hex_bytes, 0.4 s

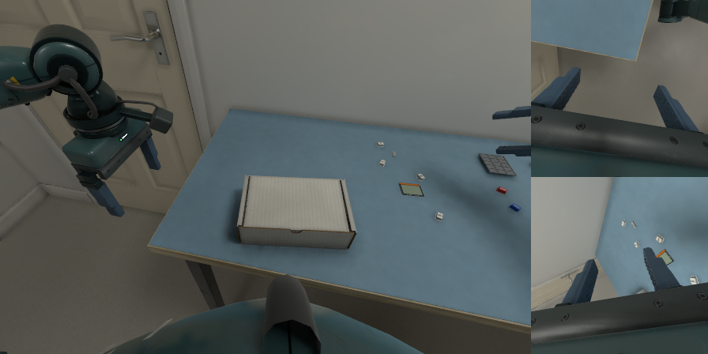R 470 291 403, -48 57 67, 36 82 -44, 63. L -225 319 290, -1 100 0, -25 0 -97, 100. Base. Head 4 46. Camera 460, 0 72 70, 100 0 0

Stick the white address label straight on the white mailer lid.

B3688675E8F09DCCAA6E3800800800800800800169800800800800800
